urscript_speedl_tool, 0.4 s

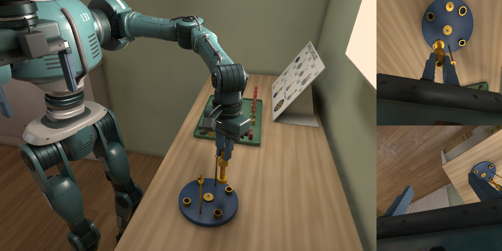R -265 194 415, 0 100 0, 56 0 83, 110. L 89 419 530, 1 100 0, -67 1 74, 15. Base. Camera 598, -1 53 85, 100 1 0

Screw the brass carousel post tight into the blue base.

speedl(in_tool([0.000, 0.000, 0.000, 0.00, 0.00, 0.00]), a=5) # right
rq_move(0) # right
speedl(in_tool([0.075, 0.032, 0.049, 0.01, -0.01, -0.06]), a=5) # left
rq_move(254) # left
set_base([0.000, 0.000, 0.000])
